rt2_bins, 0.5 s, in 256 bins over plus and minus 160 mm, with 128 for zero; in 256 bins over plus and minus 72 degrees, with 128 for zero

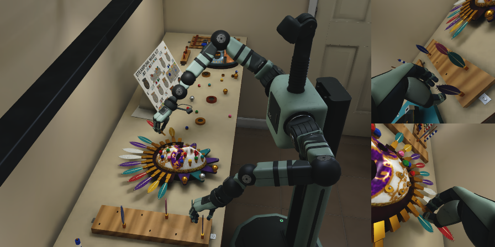R 600 -163 133, 19 -3 -98, 78 62 13, 4, tips 13 29 104, 19 46 105, 6 46 105, -8 36 47. L 475 382 151, 1 0 -100, -96 27 -1, 27, tips 12 -19 104, 18 -59 105, 3 -59 105, -11 -59 102. Base. Camera 615 1317 1249, -7 -80 -59, -99 10 -1

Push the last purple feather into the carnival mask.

0 145 94 86 134 144 115 255 128 128 128 128 128 128 128 128 128 128 128 128 128 128 108 128 128 128 168 128 128 128 128 128 128 128 128 128 128 128 128 128 128 128
